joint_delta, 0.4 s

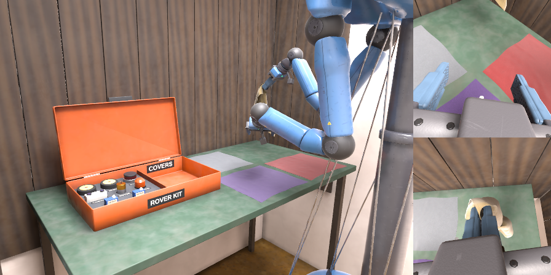R joints -5 23 125 2 -104 -1, 610 -163 373, 70 9 -71, 12 -99 -1, 6. L joints 3 -19 128 47 -73 -54, 425 78 191, 52 -67 -53, -79 -62 0, 94. Torso joints 735. Base. Camera -450 1118 492, 75 -62 -24, -63 -77 1

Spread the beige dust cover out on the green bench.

R510518544519504493494 B500500500
